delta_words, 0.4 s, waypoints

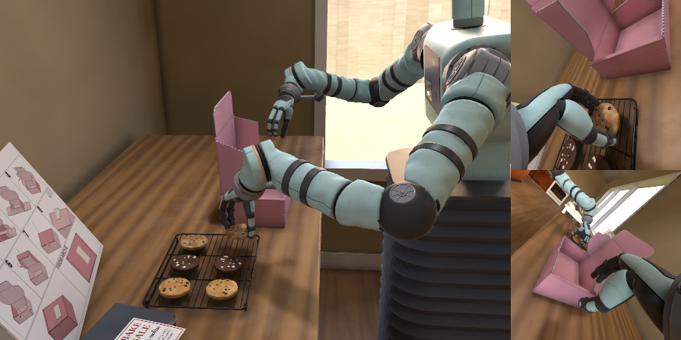R 50 433 1378, -19 93 -32, -47 -37 -80, 40, tips 13 13 105, 18 65 106, 3 66 105. L -53 517 982, 0 100 -1, 67 0 -75, 53, tips 13 -3 105, 18 -68 106, 3 -68 105. Base. Camera 1378, -1 37 93, 100 3 0

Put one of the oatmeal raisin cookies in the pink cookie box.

R away 1 tipaway 0 open 1t499500500i500501500m500500500 L right 69 up 46 away 50 cw 1 close 14t500487500i500508499m500505499 B500500500
